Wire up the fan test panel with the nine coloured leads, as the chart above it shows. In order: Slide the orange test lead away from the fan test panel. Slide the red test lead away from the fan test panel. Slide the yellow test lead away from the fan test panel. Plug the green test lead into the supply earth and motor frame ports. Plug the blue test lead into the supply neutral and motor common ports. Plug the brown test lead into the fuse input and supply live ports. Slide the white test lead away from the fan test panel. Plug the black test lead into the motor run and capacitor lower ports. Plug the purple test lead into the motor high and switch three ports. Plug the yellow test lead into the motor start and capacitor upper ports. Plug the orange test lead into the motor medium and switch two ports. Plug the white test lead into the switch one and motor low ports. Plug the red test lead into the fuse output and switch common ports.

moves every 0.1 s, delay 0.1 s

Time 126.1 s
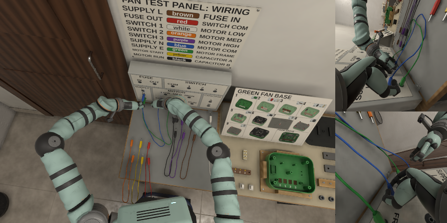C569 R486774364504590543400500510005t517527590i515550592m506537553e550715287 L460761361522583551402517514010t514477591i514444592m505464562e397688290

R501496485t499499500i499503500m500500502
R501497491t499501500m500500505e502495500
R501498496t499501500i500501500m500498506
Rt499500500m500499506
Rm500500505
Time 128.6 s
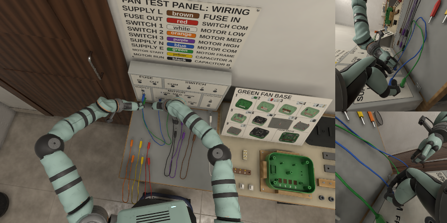C569 R486774363504590542400500509000t516533590i516542591m506537555e548716287 L460761360522583552402517514010t514477591i514444592m505464562e397688290

Rm500501498
R504500507t502519488 L500500501
R505499503t501513492i502489491m500500501 L497500502
R507498498t500501498i500502498m499499506 L495500502
R508499497t499491501i498512501 L495499501
R508497496t499489501i498513501m500500505 L496497499
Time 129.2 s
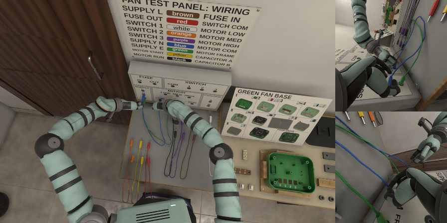C569 R487774363504590543400500510000t515533589i516544590m506537555e551714287 L458761361522583552402517514010t514477591i514444592m505464562e396689290

R508493494t499489502i498512502m500500502 L496496497
R507490492t499495500i498508501m500500502 L497497497
R506488488t500499500i499504500m500500503 L507500496501500500500
R506485483i500499500 L519502492502501501500
R511484472501501500500i500497500e519464494 L529502483502501502500
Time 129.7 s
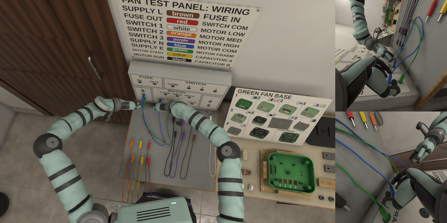C569 R491771359504590543400500510013t514523590i514559591m505537561e559707287 L459762360522582552402517514010t514477591i514444592m505464562e396689290

R516483461503502499500 L536500475503501503500
R518487453504502499500i500498500 L536499469503502503500
R518492449503502499500e466422474 L532498467503502502500
R524493450503503499500e448429469 L532498468502501502500
R530493454504505498500e476457474 L535499470502502502500
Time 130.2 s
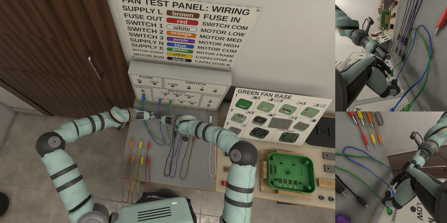C569 R500764337506587549401500513011t514523590i514556592m505537562e549667274 L477763346519581556402511517010t514477591i514444592m505464562e398687290

R536497463505506498500e516480485 L544500478503502502500
R542500472505504499500e540496493 L552501487503502503500
R543502483504503499500e549503495 L555502496502502503500
R540504490504504499500e548510496 L555503503502502502500
R536506494504504498500e545515497 L554505506503502502500
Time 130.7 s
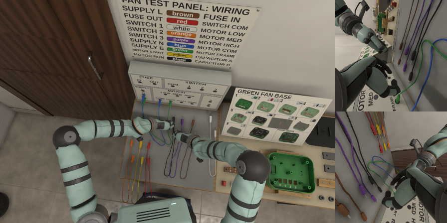C569 R521764322512582556402500522011t514523590i514556592m505537562e567664268 L503764338517579559402505521010t514477591i514444592m505464562e419688299

R533508497504503498500e540518497 L552507507504502502500
R525511500504503499500e528520501 L546510508503501502500
R515514503504503499500e514519506 L539513509502501501500
R504512504 L529511507502501501500
R496509504502501500500 L519509504
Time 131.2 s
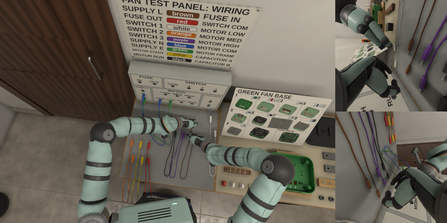C569 R534771322517577561404500527011t514523590i514556592m505537562e580673269 L529771343515577561403500524010t514477591i514444592m505464562e446693301

R495504502 L509503502
L501500500
hold
hold
hold
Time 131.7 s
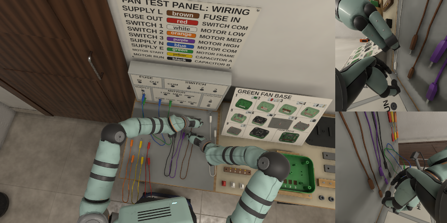C569 R533773323518576562404499528011t514523590i514556592m505537562e579674270 L533773344515577562403500524010t514477591i514444592m505464562e449695300

hold
hold
R499499500 L498499500
hold
hold
R499498499 L499498499501500500500
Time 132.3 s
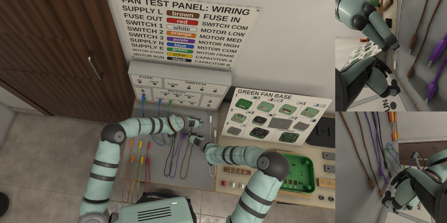C569 R533773323518577562404499528011t514523590i514556592m505537562e579674270 L533773344515577562403500524010t514477591i514444592m505464562e448695301

hold
R499500499 L499500499
R499504499 L499504499
R499510499500499500500 L499509498500501500500
R500516499500498500500 L500516498
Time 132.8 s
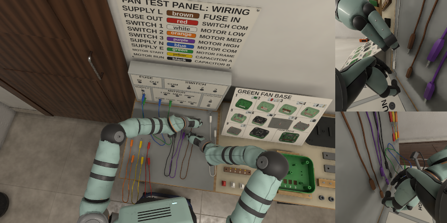C569 R533775323517577562404499527011t514523590i514556592m505537562e579676272 L532775344516577562403500525010t514477591i514444592m505464562e448698301

R500519499 L500520499500501500500
R500519499500499500500 L500519499
R499516499 L499516498
R499512499 L499513499
R499509499 L499509499
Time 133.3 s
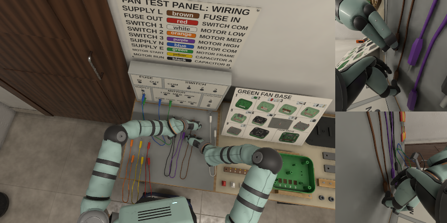C569 R533786323516577562403499526011t514523590i514556592m505537562e579685276 L533786344516577562403500525010t514477591i514444592m505464562e448708302

R499506499 L499505499
R499502499 L499502499
R500500498
R500500499
Lt501500500
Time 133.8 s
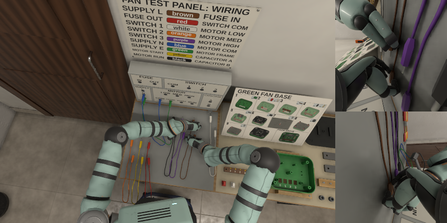C569 R533787323516577562403499526011t514523590i514556591m505537562e579687277 L533787344516576562403500525010t514477590i514444591m505464562e448709303

hold
Rt501504500i501495500 Lt501496500i501505500
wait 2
Ri500495500 L499501499t500497500i500505500
Rt500502500i500495500
Li500504500
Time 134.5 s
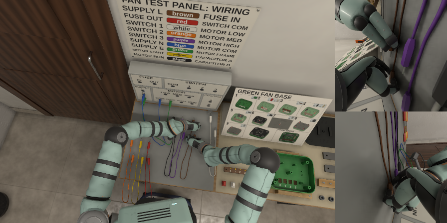C569 R533787323516577562403499526004t515527590i515551592m505537562e579687277 L533787344516577562403500525004t514473590i515449591m505464562e448709303

R500500499500500499500t500500501i500499500 Lt500503500i500503500
Rt501505498i502493497m500500499 Lt501496497i501506497m500500499
Rt502513493i503486492m500500497 Lt502488493i503512493m500500497
Rt502519488i504481487 Lt503482489i504517488
Ri504481488m500500497 Lt502483491i502516491m500500497
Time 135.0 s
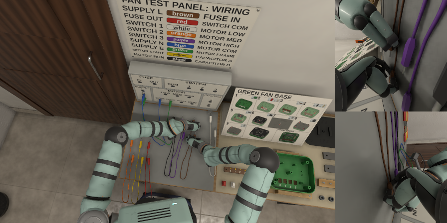C569 R533787323516577562403500526002t515529590i515549591m505537561e578687277 L533787344516576562403500525001t515471589i519452589m505463560e448709303

Rt503518489m500500497 Lt503483491m500500497
hold
Rt503518489i504482488m500500497 Li503516490m500500497
hold
hold
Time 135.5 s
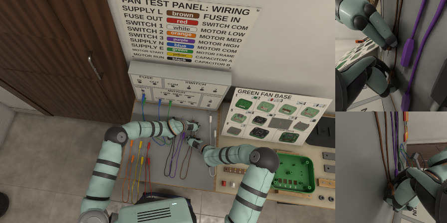C569 R533787323516577562403500526000t515529590i515548591m505537556e578687277 L533787344516577562403500525000t515471589i516452590m505463556e448709303

Rt502519488i504481487m500500498 Lm500500498
hold
hold
Rm500501498 Lm500499498
R500498498 L499498498
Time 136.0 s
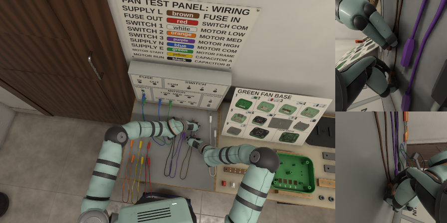C569 R533787323516577562403500526000t515530590i516548591m505537554e578687277 L533787344516577562403500525000t515471589i516452590m505463554e448709303

R501494496 L497494495
R500487492t503518489i504482488 L495487491t502484491i503514491
R499479487t502514492i503485491 L493479487t501489494i502511494
R498471485t501510495i502489494m500500499 L490471484t501493497i501507497m500499499
R498462486t501511494i503488493e507471481 L486463482t501492496i502508496
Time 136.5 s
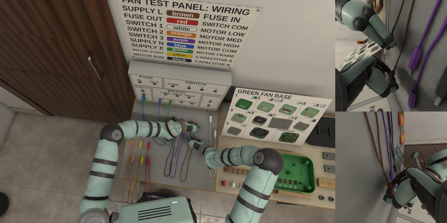C569 R533779318516576562403500526001t515529590i515548592m505538552e579678273 L530779339516576562403500525001t515471589i516452591m505462552e442701303

R499457488500500501500t501513493i503486492 L484457484499500500500t501489495i502510494
R499454491499499504500t501515491i503485490 L484454487498499500500t501487493i502512492m500500501
R499452496499498505500t502517490i504483489m500500501 L483452489t502485492i501513491
R499451499499498506500t502519488i504482487 L482450492497499501500t503484490i501515489
R497451501499498506500t502520488i504481486 L481451494497498501500t503483490i502516489
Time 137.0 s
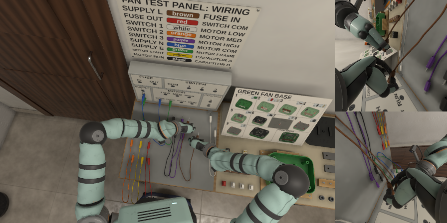C569 R532754315510578562403493524001t515529590i515547592m505538552e587662255 L520754332516578561403500524001t514471589i516452591m505462553e434676295

R496451502499499505500 L481451494498498501500t503481489i503518488
R492453504500499505500t502518489i504482487 L477453496497499501500
R484458507500498505500t502514492i503485491m500500499 L470457499497499501500
R475465511499498505500t501510495i502489494e491493500 L463463502498498500500
R466473514499498506500t501509496i502490495e483495512 L457472506498498500500
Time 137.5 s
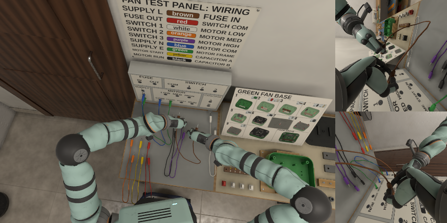C569 R525730318500579561404484521001t515529590i516548592m506538552e588655245 L506730331514580558402501522001t515470590i516453591m505462553e429652277

R459482517500498506500e478499521 L452482509497498501500e479488482
R455491518500498506500t501512494i502488493m500500501 L450489511e468500492
R454496518500498506500t502514492i501486491 L449495512498498501500e459510498
R454496518500499506500t502516491i501485490 L449496512498498501500e457515499
R454497517500499506500t502518489i504483488 L448497512498499501500e458518498
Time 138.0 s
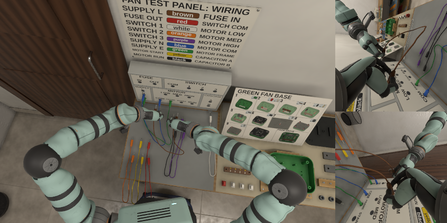C569 R504725328491580559405475518001t515529591i515547592m505538552e577655255 L482725336512582556402501520001t515470590i516453591m505462553e414651272

R455497517500498506500t502519488i504482487e469512525 L448497512498499501500e462519496
R456498518500498506500t503520487i504481486 L449497512498498501500e465520495
R457499518500498506500 L450497513498498502500e468522496
R458502519500498506500 L453497514498498502500e473523498
R460508521500498507500 L460499515497498501500e480522502
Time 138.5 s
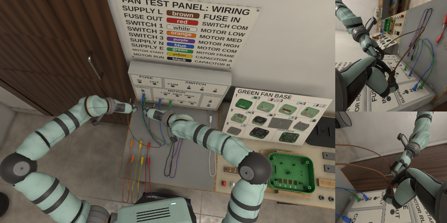C569 R476725340480579557408465516001t516529590i516547592m505538553e557663270 L452724344510584553402501517000t515470590i516453591m505462553e389665268

R469518523500498507500 L476502517e492518510
R484532524500498508500 L503505518498498501500t503483490i504517488e507512519
R496542523500498508500 L523506518498498502500t503482490e517510526
R502544523501498507500 L532506518t503481489i504518487e521510527
R502539522501498506500 L532506518499499500500e522510525
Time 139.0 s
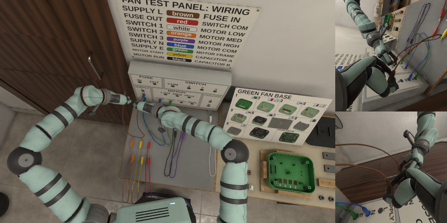C569 R466742353468577555412454513000t516529590i515547592m505538553e556694285 L454728355507587549401500515001t515470590i515453591m505462553e392671277

R500530523501499505500 L526505519e524510525
R498519523501500503500 L520502518500499500500e523508521
R497510518 L514501514
R497505510 L510499509
R499501503
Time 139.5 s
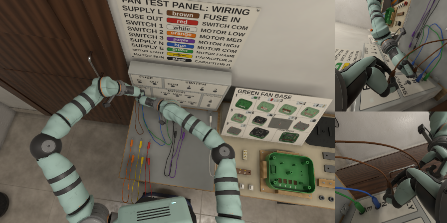C569 R464752364464576555414450512000t516529590i515547592m505538553e551720287 L464730364507587548401500514001t515470590i516453591m505462553e402675287

Rt501518488i504482487 L502498499t502485492i503515490
Rt500514492i503486491m500500499 L501498498501500500500t502489495i503512493m500500499
Rt499510495i502490494 Lt502492497i502509495
Rt499509495 Lt501492496
Lt501491496
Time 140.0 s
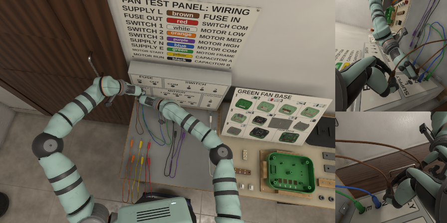C569 R464752365464575555414450512001t516529590i516547592m506538552e551721287 L464730364507587549401500514001t515471590i517453592m505462552e402675287

Rt500510495
R502498496 L502498498
hold
R501497497 L502498498
hold
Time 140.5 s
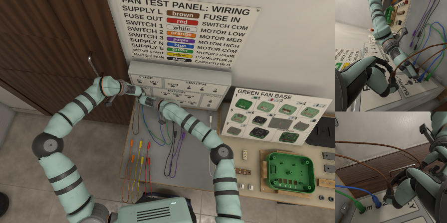C569 R465752364464575555414450512001t515529590i516547592m506538552e552720287 L464730364507587549401500514001t514471590i519453592m505462552e402675287

hold
R501499499 L499497502
R501500501 L498496504
R500500501 L499497504
R501499501 L500498503
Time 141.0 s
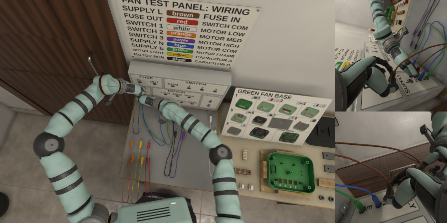C569 R464753365464575555414450512001t515529590i516547592m506538552e551721287 L464730366507587549401500514001t514471590i519453592m505462552e403675287

R502498502 L501498502
R502498502 L502498502t503491495i499509494m500500501
R501498502 L502498503
R501497503 L502498503
L502499501
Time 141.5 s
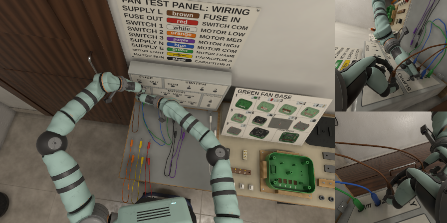C569 R465753368464575555414450512001t515529590i516547592m506538552e547724287 L464730368507587549401500514001t516471590i519453591m505462553e405677289

Lt502490495i498510494
Lt502490496
Lt502491496i498509495
R502498499 L501498500t502487494i499512493
R502497501 L502499502t503485492i500514491
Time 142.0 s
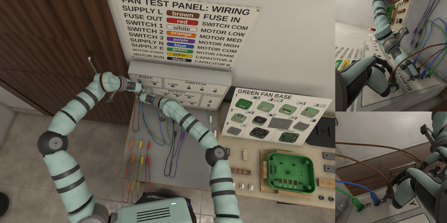C569 R465753368464575555414450512001t515529590i516547592m506538552e547724287 L464730368507587549401500514001t516471590i518453592m505462553e405677289

R502497503t502512494i502489493m500500501 L503500504t503484491i502515490
R502498504t502514492i502487492 L503500506t503482490i503517488
R502498505t502516491i503485490 L502501507t503481488i504518486
R502499504t502518490i504484489
Rt502520488i504482487 Lt502482489
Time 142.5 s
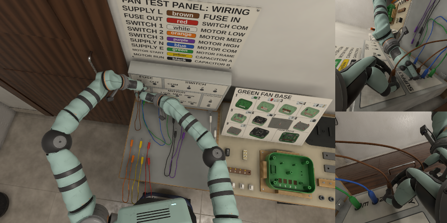C569 R465752370464575555414450511001t516529590i516547592m505538553e544725286 L466730370507587549401500514001t518470590i516452592m505462553e407678291

Rt502521487
hold
Rt501516491i503485490 Lt501486493i503514491
R501498499t500506497i501494497 L500499500t500495498i501506497
Rt500499500i499500500 L500498499t500501500i500499500
R501498498t500498500i500501500
R501497496t500498500i500502500 L501499497t500502500i500498500
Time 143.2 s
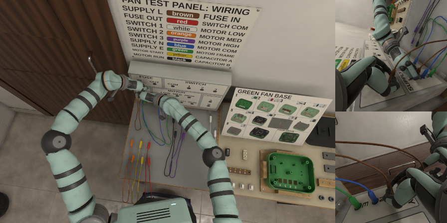C569 R465752370464575555414450511002t516528591i515547592m505538553e544725286 L465730370507587549401500514002t517471590i515452592m505462553e407678291

R500497490t500498500i500503500 L500498489i500498500
R500497483 L498497482t500501500
R501496481 L498497481
R501497484t499500500i499502500m500499504 L499497483i500498500m500501502
R501499490t499501500m500498506 L499498490t499500500m500501504
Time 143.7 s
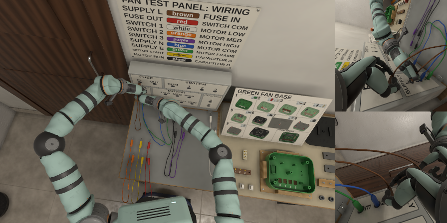C569 R465752364464575556414450512007t517525591i515551592m505538553e552720287 L464730364507587549401500514005t517473590i515449592m505462553e402674286

R501499496499500500500m500498506 Lt498500501i499499500m500500505
Rt499501500m500500505 Lm500500505
Rm500501504 Lm500500505
Rt499503500i500496500 Lt499497500i501503500m500501505
Rt500505500i501494500 L501498498t499495500i501505500
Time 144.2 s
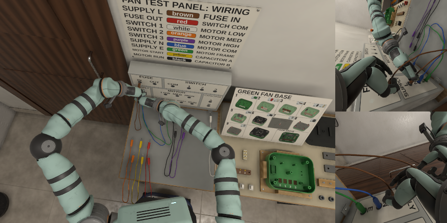C569 R464752363464575555414450512006t515526591i515552592m506537561e553719287 L464730363507587549401500514005t515473591i515447592m505463560e401674286

R501498498t500504500 L501498499i500505500
R501498499t500503500i501494499 L501498500t500497500i501505500
R501498500t500503500i501494499 L501498501t500497500i501505500
Li501505499
R501498499t500504500i501496499 L502498499t500497500i500505499
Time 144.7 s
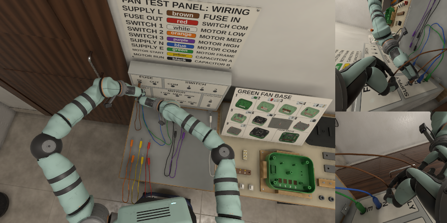C569 R464752364464576555414450512000t515531591i516544592m506537562e552720287 L464730363507587549401500514000t515468591i516454592m505463562e402675286

Rt500504500i501496499 L502498500t500496499i500505498
R501498499t499505499 Lt500495499
R501498500t500505497i500495497 L501499500t500496497
R501498501t501513492i502488491m500500498 L501499502t502488492i503512492m500500498
R502499503t502519486i503482485m500500497 L501499504t503481487i504518486m500500497
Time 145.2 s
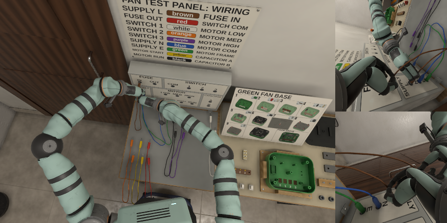C569 R464752364464575555414450512000t515533592i516543592m506537562e551721287 L464730364507587549401500514000t515467591i516456592m505463562e402675287

R502500506t503521485i505481484 L502500506t504479485i505519484
R502501508m500500497 L502502508t503480485m500500497
R503501510 L502502510
R503502512m500500497 L502503511t503480486i504518486m500500497
R504503512 L502503512
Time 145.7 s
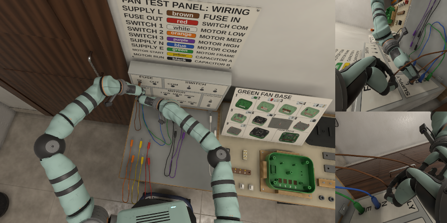C569 R464752365464575555414450512000t515533591i516542592m506537558e548724286 L465730365507587549401500514000t515467590i516457591m505463558e405677289

R504503512m500500497 L501503510m500500497
hold
Rm500500498 Lm500500498
Rm500501498 Lm500500498
hold
Lm500499498e497510504
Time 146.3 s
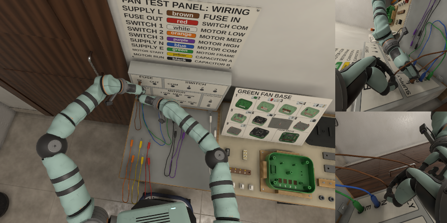C569 R464752366464575555414450512000t515533591i516542591m506538553e547725286 L465730366507587549401500514000t515467590i516457591m505463554e405677289

L502503509e491520505
Le490523505
Le492523506
Re495502500 Le493526506
Le494529506
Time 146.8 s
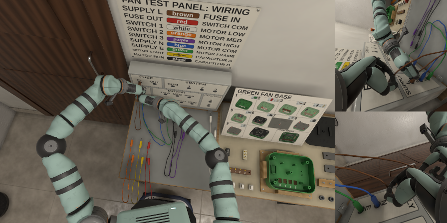C569 R464752366464575555414450512000t515533591i516542591m506538553e547725286 L465730366507587549401500514000t516467590i516457591m505462553e400686291

Le496528506
L502503509e499528507
Le501530507
Le504530508
R503502508t502520486i504483485 L501503508i504517487e504527506
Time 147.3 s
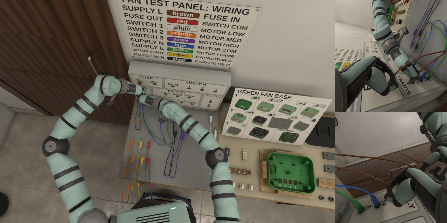C569 R464752366464575555414450512000t515533591i516542591m506538553e547724287 L465730366507587549401500514000t516467590i516457591m505462552e397704294

R502499503t501513491i502490491m500500502 L501501503t501487492i502510492m500501503e501518503
R501498499t500500499i500504498m500499506 L500500499t500500498i500497498m500502506e497508499
R502498498t499492500i498513500m500497508 L500499498t499509501i498488500m500501506
R502497496t499490501i498513501m500499507 L500497497t499511502i498487501m500500505
R503494493t498488502i498512502 L499494495t498512503i498489502m500500502
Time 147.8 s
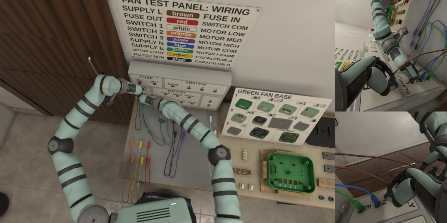C569 R465752366464575555414450512000t516530589i516549591m506536559e550722287 L465730366507587549401500514001t515470590i515451590m505464558e396708294

R506491489i499504501 L498491492t499505500i499496501m500500504
R510489482t500498500 L498491491t500501499
R514489474t500501500i500499500 L499491492t500498499i500501500
R520488466t500502499 L498491491
R526488460 L499492488t500499500
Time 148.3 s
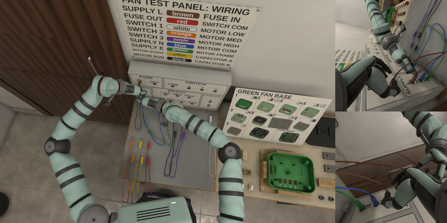C569 R470748357464575555414450512012t514522591i514556592m506537562e563705286 L463727363507587549401500514011t514477591i514444592m505464562e393706292

R531489459e529453485 L506495483
R535492462499500498500e528464483 L513500479
R539498469498502495500e524471483 L521508475501500500500
R540502477498504493500e521476483 L528514473502499500500e500503500
R539504483498504493500e519482484 L530517472e503509503
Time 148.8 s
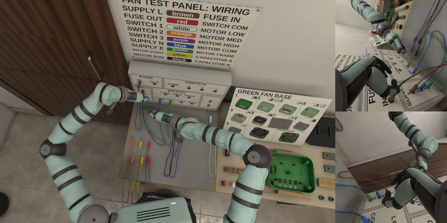C569 R489745339469577556413454515011t514523590i514556592m506537562e577682276 L470728352506586550401500513010t514477591i514444592m505464563e390707290

R539506486498503493500e518487485 L531518472501500499500
R539507489498503493500 L533519474501500499500
R538506490498503493500 L535518477502500500500
R539508490498503493500 L537519482502500500500
R540509490498504493500 L539519488
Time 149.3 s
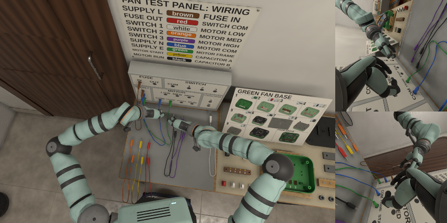C569 R511749332482582555409465523011t514523590i514556592m506537562e587676267 L488739339506585553401500512010t514477591i514444592m505464563e397713295

R540510492499504493500 L541519496501499499500
R539511494499504493500 L542519503502499499500
R538512494499505493500 L542519506502500500500
R537511494499505493500 L542519508502500500500
R536511494499504493500 L542519508502499500500
